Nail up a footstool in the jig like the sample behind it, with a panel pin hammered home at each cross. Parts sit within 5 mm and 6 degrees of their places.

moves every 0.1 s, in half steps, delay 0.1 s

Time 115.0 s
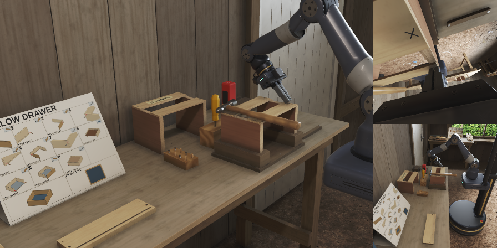C521 R591634649552571452569500573003e607545624

hold
R501478498
R499458497501502503500
R492456489508510506500
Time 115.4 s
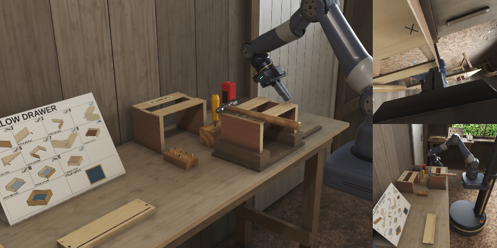C521 R591631649551571452569500573002e607544623

R484462482514518509500
R479468474519524511500
R477476474521526512500
R476478475521526512500
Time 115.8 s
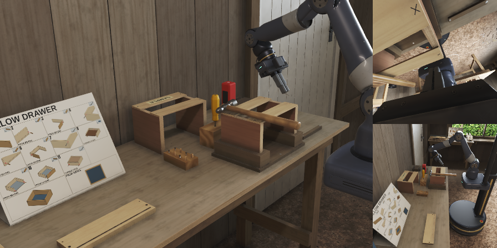C521 R587623645539580454579497562002e612537617

R474478475521528512500
R474478475523528513500
R474478475523528513500
R476478475521526512500
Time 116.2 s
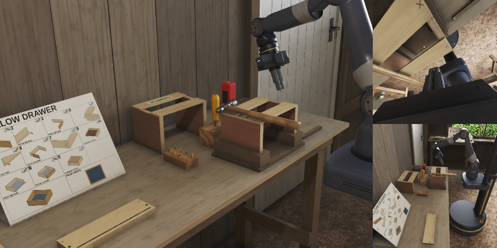C521 R581618640522590462590496544002e619530607

R476480475521526512500
R474482476523528511500
R474486476524528509500
R474490475523526507500
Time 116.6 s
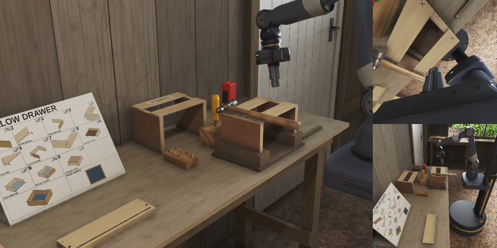C521 R575614634508596475597498523002e626524597

R475494473523526507500
R474496475524528505500
R474498475523528502500
R475500473524528500500
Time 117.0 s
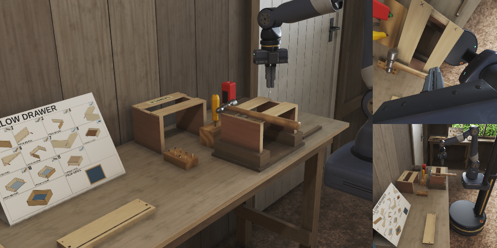C521 R570613629501600492600500503002e631521588

R475500473525528499500
R477500474526528497500
R477502474524526496500
R479506474523526493500
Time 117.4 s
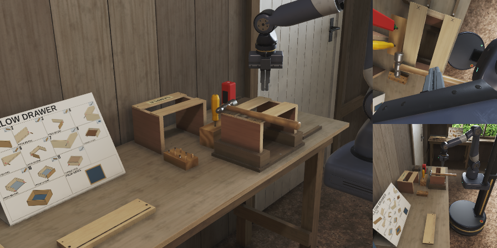C521 R564613622502599511598500482002e633520583

R481508475522528491500
R482510474522528491500
R482510474522528491500
R482510474521528488500
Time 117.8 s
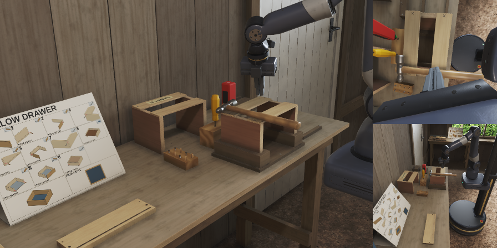C521 R559615616513596526592498462002e627522581

R482512474521528488500
R482512474521528488500
R484514473520528490500
R485522475520526490500
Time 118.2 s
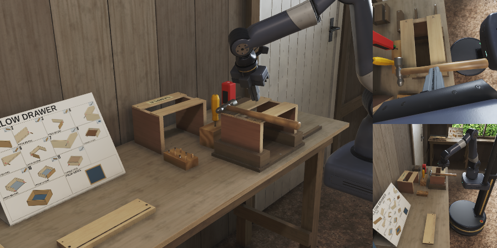C521 R555618610528588537582498443002e614525580

R488532479518520491500
R493540488510512494500
R501540498503504499500
R504524502
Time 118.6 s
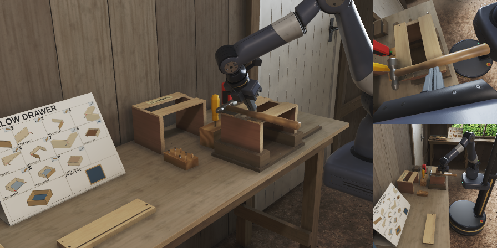C521 R553626606539582542574500433002e602531578

hold
R502500501500500500500
hold
hold
